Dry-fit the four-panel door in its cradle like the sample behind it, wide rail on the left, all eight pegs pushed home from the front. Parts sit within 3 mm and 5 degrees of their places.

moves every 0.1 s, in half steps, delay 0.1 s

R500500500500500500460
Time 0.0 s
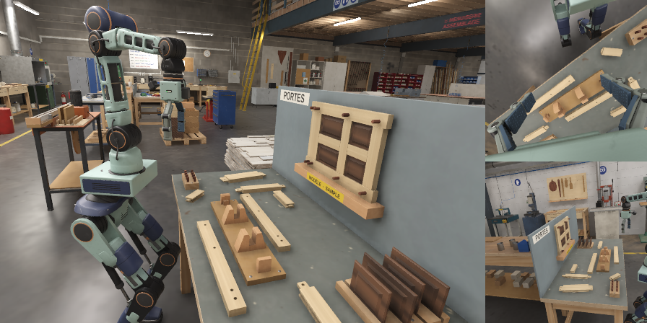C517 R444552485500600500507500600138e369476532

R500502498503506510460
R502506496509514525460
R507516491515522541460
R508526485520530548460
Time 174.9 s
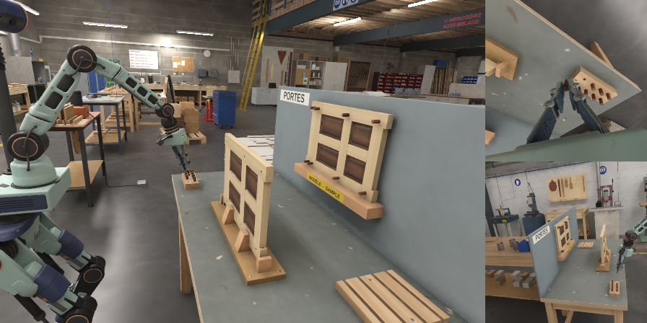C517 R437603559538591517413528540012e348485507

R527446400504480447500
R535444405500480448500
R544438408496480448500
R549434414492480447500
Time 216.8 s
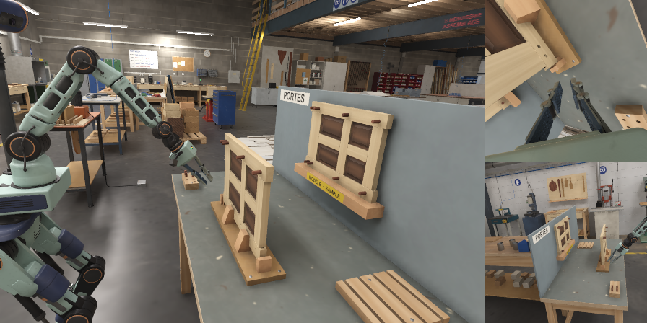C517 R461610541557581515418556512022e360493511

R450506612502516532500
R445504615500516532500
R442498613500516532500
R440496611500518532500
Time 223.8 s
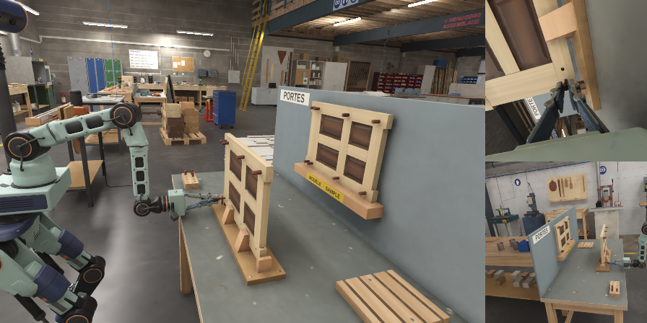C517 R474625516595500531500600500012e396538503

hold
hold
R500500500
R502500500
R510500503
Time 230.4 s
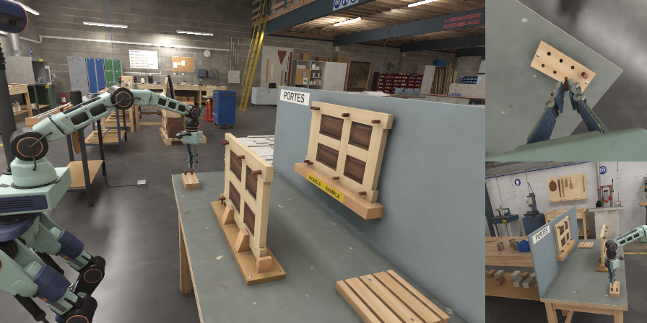C517 R438616600500600500411500545012e373526543

R520456449508492483500
R523448417511488473500
R524458395510482467500
R519466381508480465500
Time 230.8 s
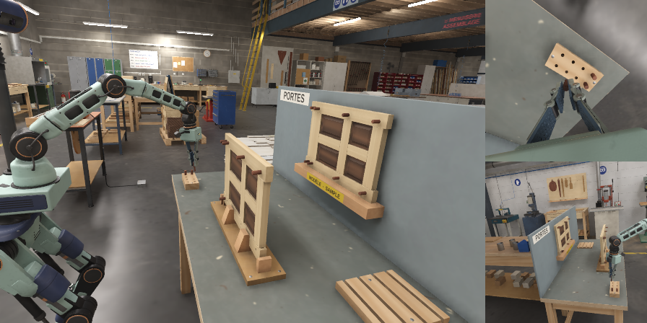C517 R442608587516599507408512538012e365504529

R516478377506482467500
R514492378504484467500
R512498376500482466500
R512504376500482464500
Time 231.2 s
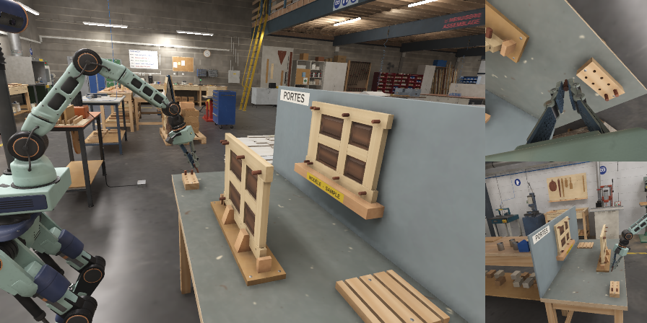C517 R447603560539591516410534527012e354489511

R514510378498482464500
R518518377496484462500
R522524379495484458500
R527532382495484452500e540518461
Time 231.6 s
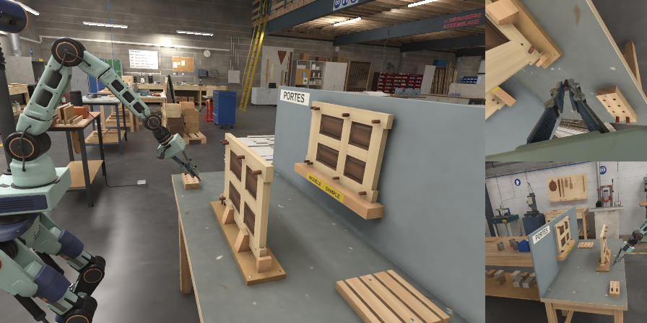C517 R451606534561576522420559514012e353486499

R534540389494484448500
R545546402493486442500
R555552421493488436500
R563552449493494434500
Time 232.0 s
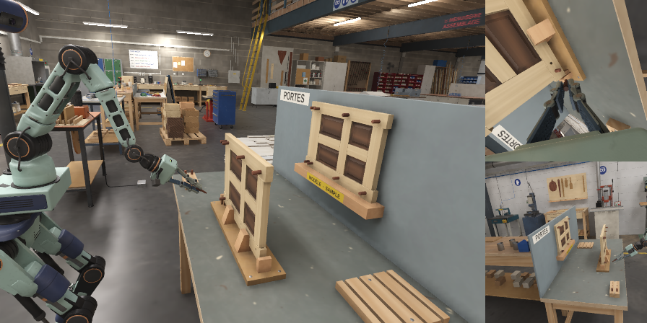C517 R459615511583548529449586504012e374501492

R563552473495496434500
R545540493495498440500
R525524503499500452500
R511508507501500472500
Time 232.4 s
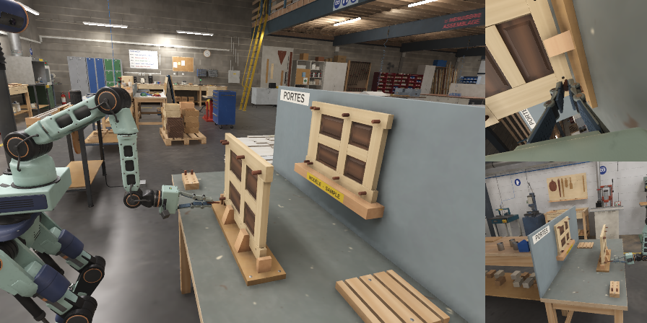C517 R469625506595509531491600499012e395533491

R505502506501500490500
hold
hold
R515498504
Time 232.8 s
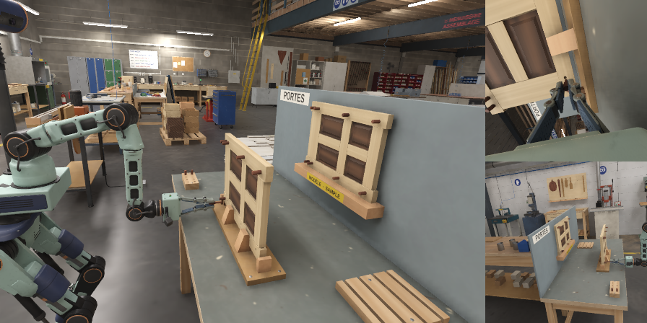C517 R470625507595501531500600500012e396537491

R525496507
R527498507
R521498506
R519500506
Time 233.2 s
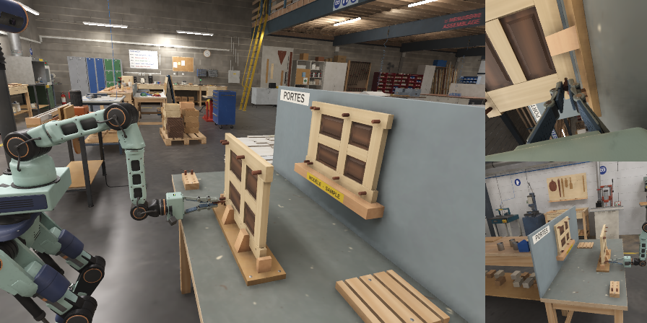C517 R475625508595500531500600500012e396537492

R517500506
R510500503
R504500502500502498500
R500500500
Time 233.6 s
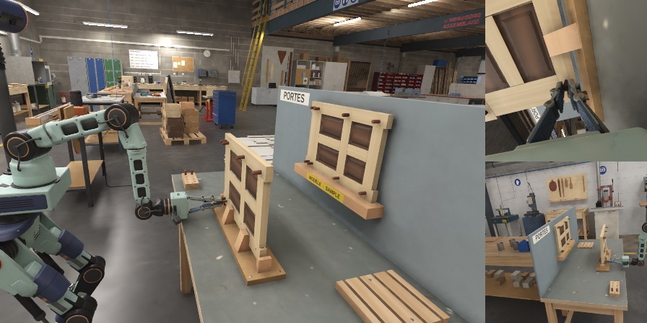C517 R478625509595500530500600500012e396537492

R500500500500500500500
hold
hold
R508500503
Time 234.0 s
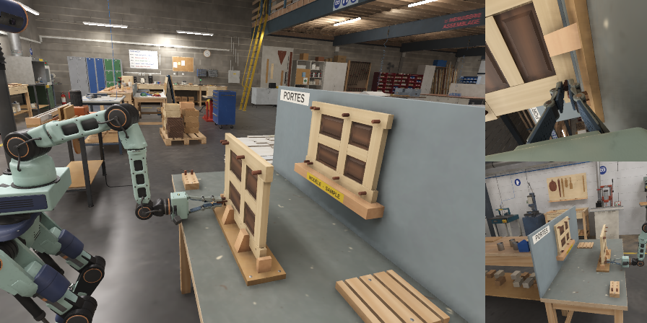C517 R478625509595500530500600500012e396537492

R519500506
R525500507e502506496
R523500505
R512500503
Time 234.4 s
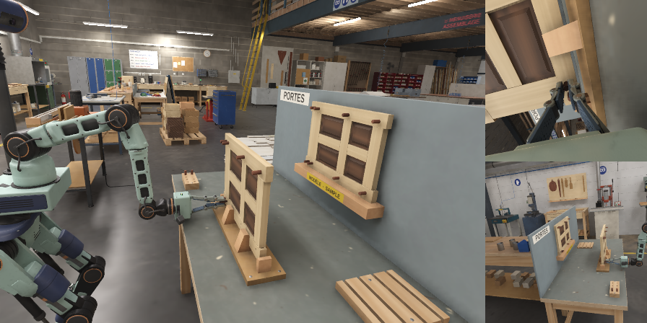C517 R482625510595500530500600500012e397538492

hold
hold
R504500502500500500510
hold
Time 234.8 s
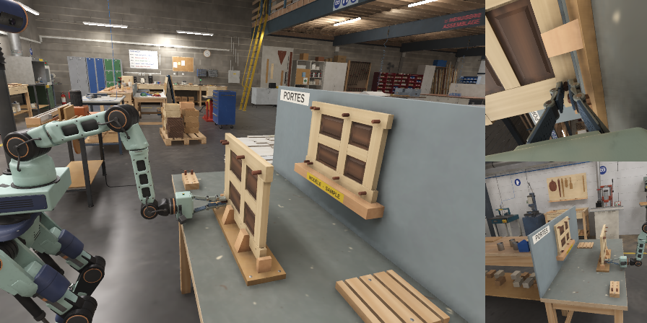C517 R482625510595500530500600500012e397538492

hold
hold
R487500495
R465500490
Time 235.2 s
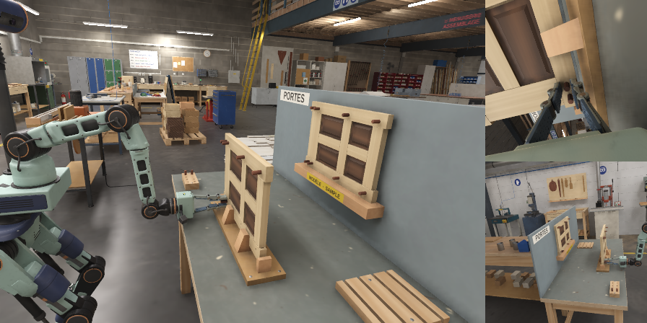C517 R482625510595500530500600500022e397538492

R446498486496500504500
R434494485493498513500
R434480507491494527500
R447460544489492546500
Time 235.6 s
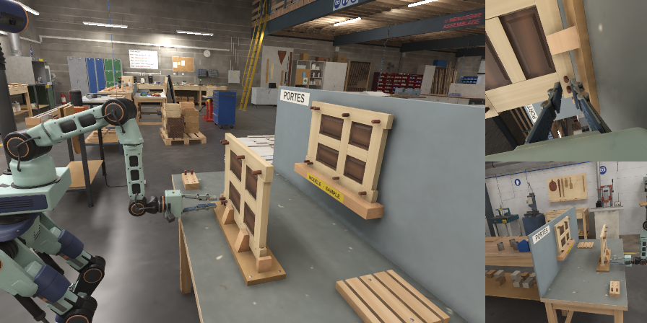C517 R469623508594512532489599495022e392527492

R462446577490492553500
R475444597492494553500
R484450605496496551500
R486456608497500549500
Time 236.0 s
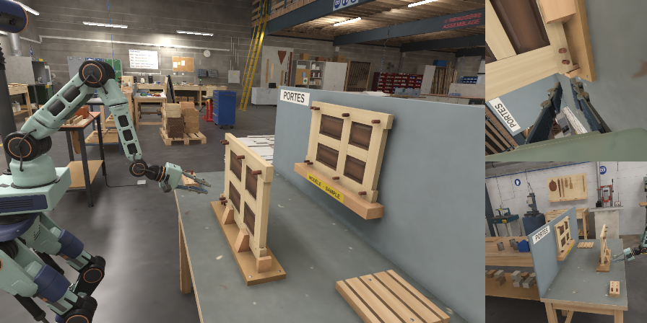C517 R463612528581548534453588488022e370498501

R484462610501504546500
R481468615503506546500
R476476611503510544500
R470482610503512542500
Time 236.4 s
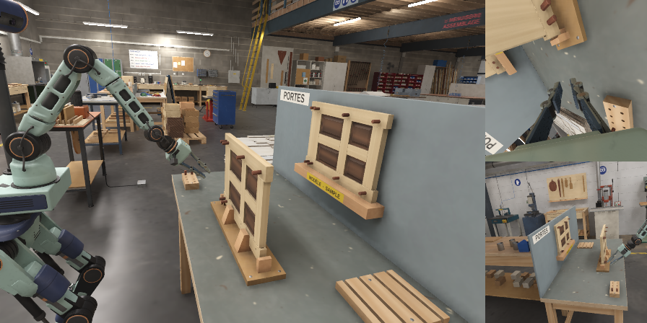C517 R459604552562572531427567492022e359490506

R463486615505516542500
R460492611505520540500
R454498608502522538500
R448504607500526538500
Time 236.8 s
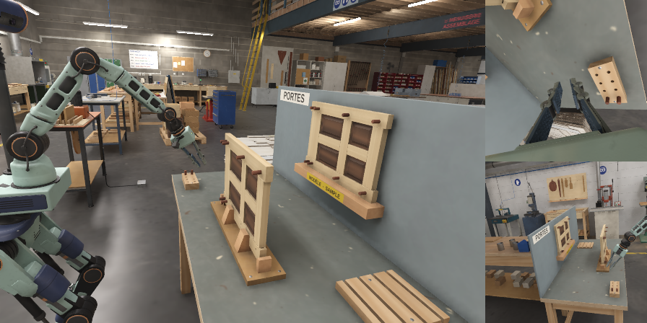C517 R450602576542587525410542505022e359493517

R443510603496528539500
R437518600495532541500
R434530590491536541500
R436540578486538540500
